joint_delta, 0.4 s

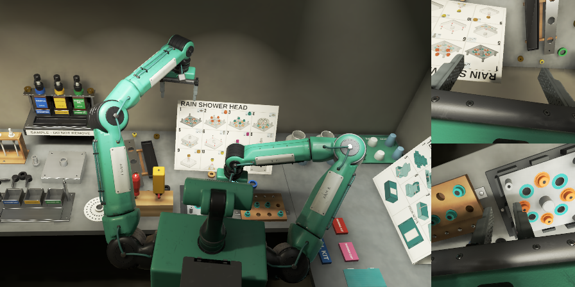R joints 131 27 -109 126 -59 71 -93, 389 -62 101, 0 0 -100, 0 100 0, 29. L joints 140 16 -127 60 139 -101 33, 643 163 351, 0 0 -100, 0 100 0, 110. Torso joints 475. Base. Camera -611 53 1306, 73 -3 -69, 5 -99 9

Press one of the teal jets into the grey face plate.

R502621449591444505475500 L499500500500500500500500 B500500500
